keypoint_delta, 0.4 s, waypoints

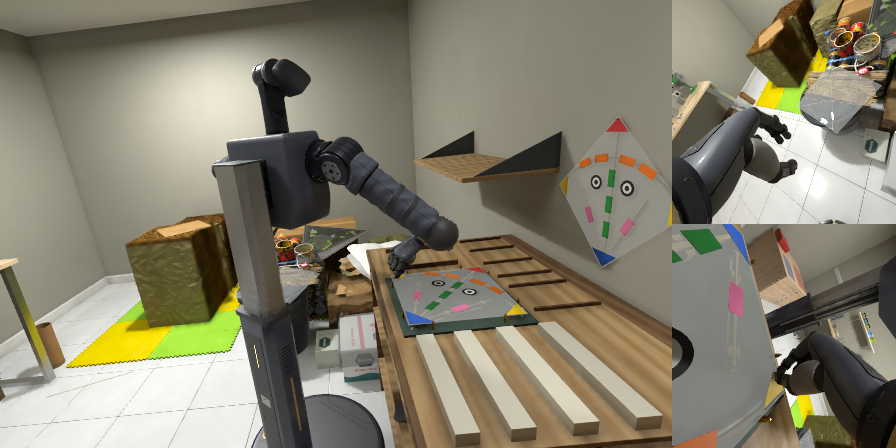R 165 531 1119, -37 91 21, -75 -16 -64, 0, tips 15 41 124, 16 54 126, 7 43 72, -10 40 64, -21 39 58. L -284 363 1611, 0 100 0, 76 0 -65, 33, tips 15 -23 125, 24 -71 126, 6 -71 125, -10 -40 66, -21 -39 59. Base. Camera 1427, -3 27 96, 99 11 0

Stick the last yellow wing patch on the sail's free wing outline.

R504501506493499494494497495t501502499i501497499m500500500r500500500l501500499 L500500500503500497497500503t500500500i500500500m500500500r500500500l500500500 B500500500
